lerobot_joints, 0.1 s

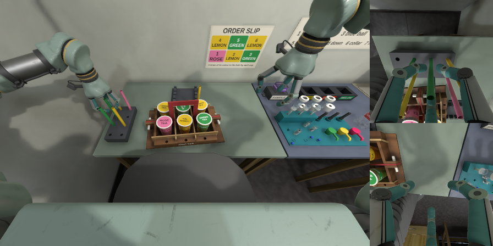R joints 125 56 -112 107 -106 112 -55, 445 -318 215, 0 0 -100, -41 -91 0, 77, tips 0 -47 147, 40 23 147, -40 23 147. L joints 97 58 -94 103 -122 110 40, 482 335 103, 0 0 -100, 86 51 0, 22, tips 0 19 146, 16 -10 146, -16 -9 146. Torso joints 246. Base. Head 0 54. Camera 98 0 512, 59 0 -81, 0 -100 0
{"right_j1.pos": 125.4, "right_j2.pos": 56.1, "right_j3.pos": -112.4, "right_j4.pos": 107.1, "right_j5.pos": -106.2, "right_j6.pos": 111.9, "right_j7.pos": -54.7, "right_grip.pos": 54, "right_thumb_x.pos": 0.0, "right_thumb_y.pos": -46.9, "right_thumb_z.pos": 146.5, "right_index_x.pos": 40.1, "right_index_y.pos": 23.0, "right_index_z.pos": 146.7, "right_middle_x.pos": -40.0, "right_middle_y.pos": 23.0, "right_middle_z.pos": 146.6, "left_j1.pos": 96.7, "left_j2.pos": 57.8, "left_j3.pos": -93.9, "left_j4.pos": 102.7, "left_j5.pos": -122.0, "left_j6.pos": 110.4, "left_j7.pos": 39.6, "left_grip.pos": 16, "left_thumb_x.pos": 0.0, "left_thumb_y.pos": 19.2, "left_thumb_z.pos": 146.3, "left_index_x.pos": 16.4, "left_index_y.pos": -9.6, "left_index_z.pos": 146.2, "left_middle_x.pos": -16.3, "left_middle_y.pos": -9.4, "left_middle_z.pos": 146.0, "t1.pos": 246.3, "forward.pos": 0.0, "left.pos": 0.0, "turn_left.pos": 0.0, "pan.pos": 0.0, "tilt.pos": 54.0}

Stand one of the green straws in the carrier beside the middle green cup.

{"right_j1.pos": 125.4, "right_j2.pos": 56.1, "right_j3.pos": -112.4, "right_j4.pos": 107.1, "right_j5.pos": -106.2, "right_j6.pos": 111.9, "right_j7.pos": -54.7, "right_grip.pos": 54, "right_thumb_x.pos": 0.0, "right_thumb_y.pos": -46.5, "right_thumb_z.pos": 146.5, "right_index_x.pos": 40.1, "right_index_y.pos": 23.4, "right_index_z.pos": 146.8, "right_middle_x.pos": -40.2, "right_middle_y.pos": 23.1, "right_middle_z.pos": 146.6, "left_j1.pos": 92.4, "left_j2.pos": 57.9, "left_j3.pos": -93.7, "left_j4.pos": 102.9, "left_j5.pos": -123.0, "left_j6.pos": 106.3, "left_j7.pos": 41.7, "left_grip.pos": 11, "left_thumb_x.pos": 0.0, "left_thumb_y.pos": 15.2, "left_thumb_z.pos": 146.3, "left_index_x.pos": 13.5, "left_index_y.pos": -7.6, "left_index_z.pos": 146.2, "left_middle_x.pos": -13.3, "left_middle_y.pos": -7.4, "left_middle_z.pos": 146.0, "t1.pos": 246.4, "forward.pos": -0.1, "left.pos": 0.1, "turn_left.pos": 0.0, "pan.pos": 0.0, "tilt.pos": 54.0}
